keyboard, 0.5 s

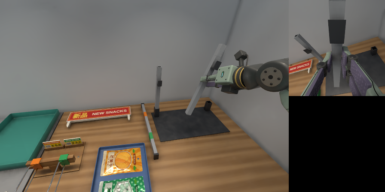R 251 239 477, -21 48 85, 94 33 4, 19. Base. Head 9 33. Camera 1348, 0 55 84, 100 0 0

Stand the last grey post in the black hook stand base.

> x10 B 29 -89 -0.2
